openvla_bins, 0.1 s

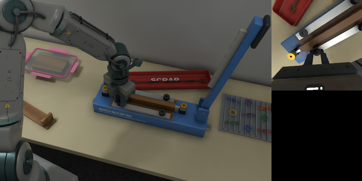R -58 41 1123, -1 66 75, 74 51 -43, 24. Base. Camera 951, 2 -66 -75

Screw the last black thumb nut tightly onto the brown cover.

128 128 128 128 128 128 0 128 128 128
